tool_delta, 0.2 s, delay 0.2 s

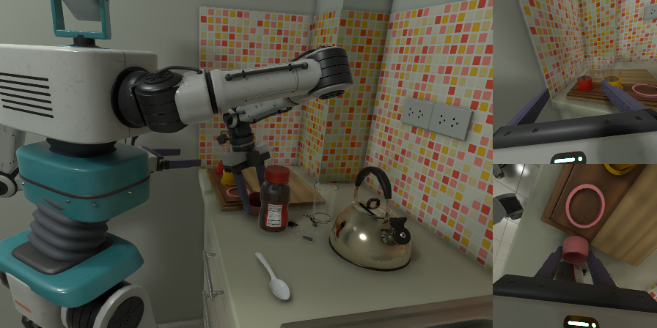R 50 399 848, 27 96 -4, 78 -19 59, 59. L -189 338 1063, 76 13 63, 64 1 -77, 128. Base. Camera 437, 2 32 95, 100 -5 0

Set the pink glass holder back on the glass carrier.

R500502496500500500494 L500500500 B500500500
